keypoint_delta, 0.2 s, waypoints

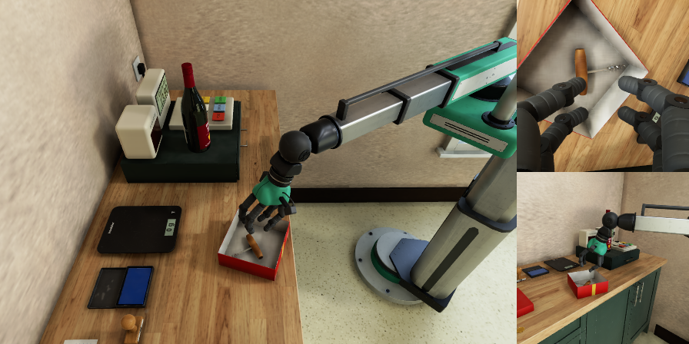R 2 687 504, -34 92 -18, -82 -39 -43, 32, tips 18 -24 146, 18 24 147, -18 24 147, -18 -25 147. Camera 811, 1 70 71, 100 -1 0

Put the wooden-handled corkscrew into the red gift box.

R500472500504503502496500498t500500500i500499500m500499500r500500500
